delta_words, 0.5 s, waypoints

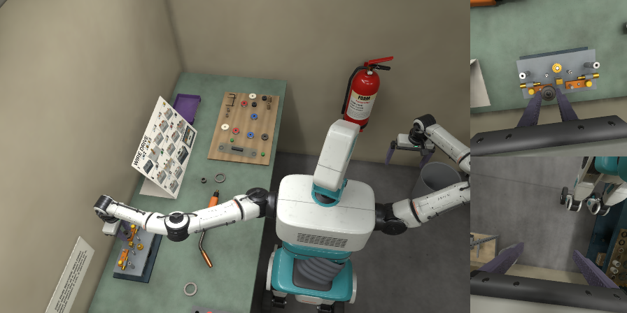R 618 1381 902, 0 100 0, -98 0 18, 128. L -575 1474 660, 0 100 0, -17 0 -99, 37. Base. Camera 1600, -6 82 57, 100 7 0

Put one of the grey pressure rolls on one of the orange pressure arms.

R right 0 L right 1 down 9 close 10 B500500500
